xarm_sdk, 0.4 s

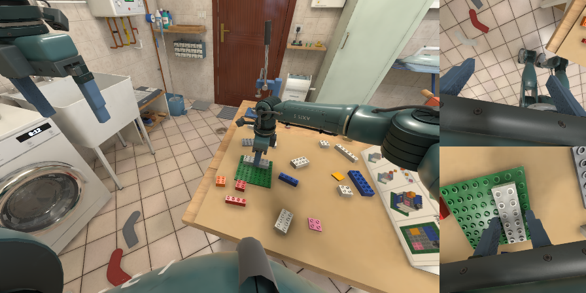R 561 -57 51, 0 1 -100, 99 -13 0, 39. L 334 328 336, 0 0 -100, 0 -100 0, 110. Base. Camera 113 14 489, 74 12 -66, 16 -99 0
right.set_servo_cartesian([560.7, -57.2, 50.6, 179.9, -0.4, 82.7])
right.set_gripper_position(303)
left.set_servo_cartesian([333.7, 328.4, 336.3, -180.0, 0.0, 0.1])
left.set_gripper_position(850)
base.move(0.0, 0.0, 0.0)

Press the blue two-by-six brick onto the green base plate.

right.set_servo_cartesian([552.7, -136.8, 78.6, 179.8, -0.3, 85.5])
right.set_gripper_position(716)
left.set_servo_cartesian([333.3, 328.3, 336.0, -180.0, 0.0, 0.1])
base.move(0.0, -0.2, 0.0)
